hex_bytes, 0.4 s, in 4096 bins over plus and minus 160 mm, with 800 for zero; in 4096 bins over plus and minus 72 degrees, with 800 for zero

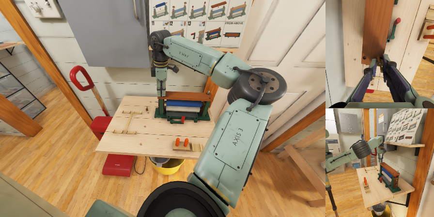R -9 348 498, -1 100 0, 9 0 -100, 14. Base. Head 21 43. Camera 539, 0 69 73, 100 0 0

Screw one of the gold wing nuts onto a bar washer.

7F87FD7F67FA800ABAE70800800800800800
